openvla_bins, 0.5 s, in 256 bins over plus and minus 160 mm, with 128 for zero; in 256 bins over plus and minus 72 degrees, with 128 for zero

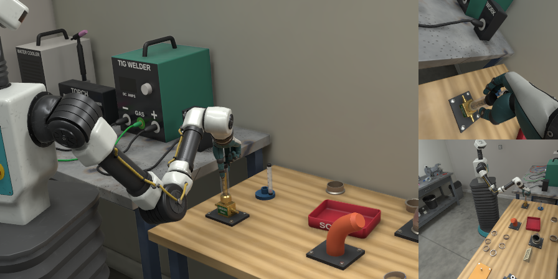R 43 94 1961, 7 94 34, 16 -34 93, 30, tips 15 24 125, 23 69 126, 6 69 126, -10 40 66, -21 39 59. Base. Camera 916, -8 -94 -34

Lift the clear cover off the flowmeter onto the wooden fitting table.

129 128 129 136 223 162 81 128 128 128 128 128 128 128 128 128 128 128 128 128 128 128 128 128 128
